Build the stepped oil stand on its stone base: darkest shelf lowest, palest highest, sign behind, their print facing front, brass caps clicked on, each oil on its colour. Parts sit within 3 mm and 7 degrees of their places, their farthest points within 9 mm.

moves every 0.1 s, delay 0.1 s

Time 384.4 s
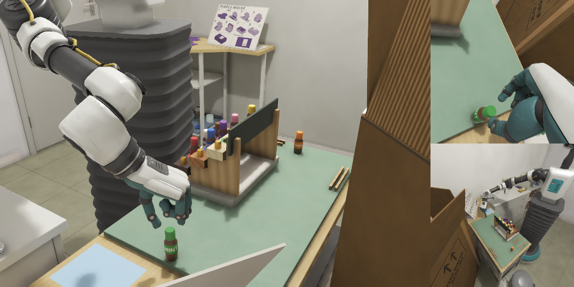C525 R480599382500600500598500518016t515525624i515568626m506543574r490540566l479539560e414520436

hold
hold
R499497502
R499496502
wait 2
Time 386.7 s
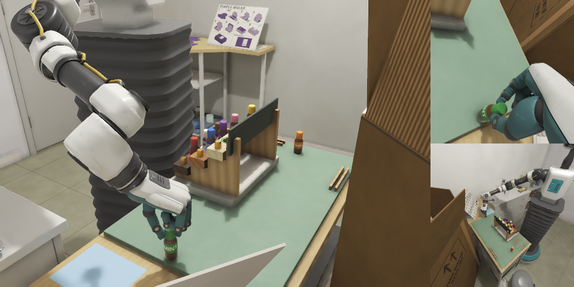C525 R481606383500600500598500519006t515531624i516560625m506543570r490540562l479539556e418526438

R504458510500487500500m500500497r500501497l500500498
R508453517500483500500
R511453523500481500500m500500497r500501497l500500498
R513455529500480500500
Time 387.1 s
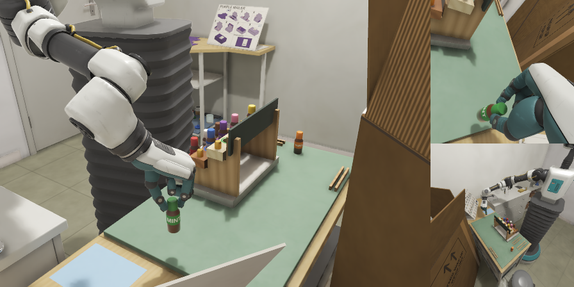C525 R483590387500600500593500536006t515531624i516560625m507544567r490540559l479540553e413516434

R515458534500479500500m500500497r500501498l500501498
R516462538501480501500
R517465541501480501500
R517468544501480500500m500501499r500502499l500501500
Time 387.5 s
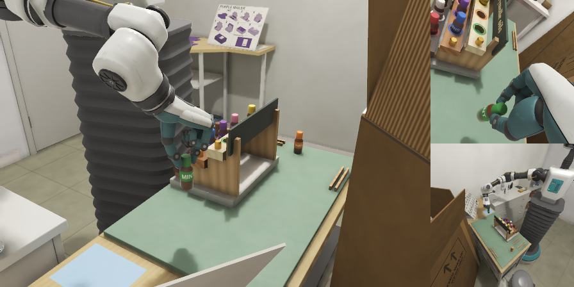C525 R489575400500600500580500560006t515531624i516560625m507544564r490541557l478541551e411504430

R518471547500480500500
R519475549500481500500
R520478551501481500500
R521483552501482500500
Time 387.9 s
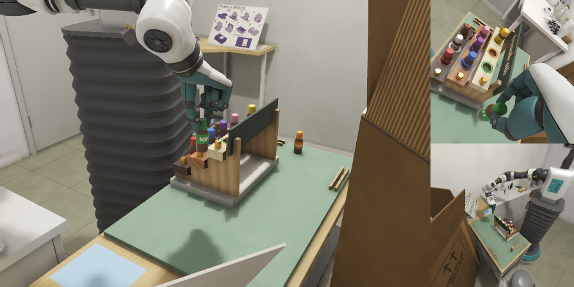C525 R496565418500600499561501579006t515531624i516560625m507545563r490543556l478541551e412502429

R523489553501483500500
R524499551500485500500
R524511546500487500500
R520519536500490500500
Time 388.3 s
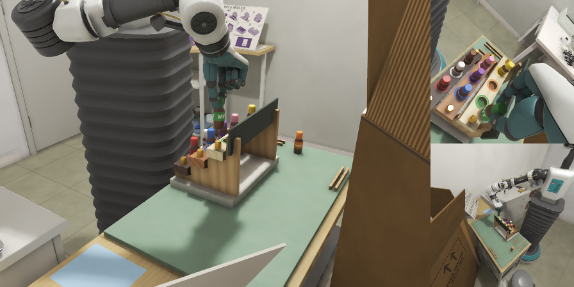C525 R505562438500600500542500591006t515531624i516560625m507545563r490543556l478542551e421521435

R512523522500493500500
R505519510500496500500
R501510503
hold
